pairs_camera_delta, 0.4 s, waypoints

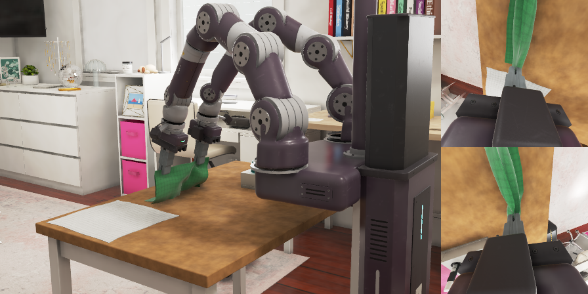R -67 40 1726, -19 92 33, -78 -35 53, 2. L -164 65 1595, -20 92 34, 77 36 -52, 2. Base. Camera 465, -2 -98 -19

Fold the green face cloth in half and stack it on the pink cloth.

R: position x=+17 y=+16 z=-10 rotation rx=+0.0 ry=+0.0 rz=+0.0 grip=-2 | L: position x=+17 y=+17 z=-9 grip=+1 | base forward=+0 left=+0 turn_left=+0.0
